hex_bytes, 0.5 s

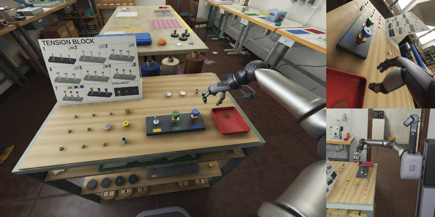R 223 408 422, -1 100 1, -93 -1 36, 41, tips 13 13 105, 20 66 106, 5 66 105, -8 34 55. Base. Head -7 47. Camera 472, 0 73 68, 100 0 0

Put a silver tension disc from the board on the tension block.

753D818307EB802890804800800800800800800800800800800800800800800800800800
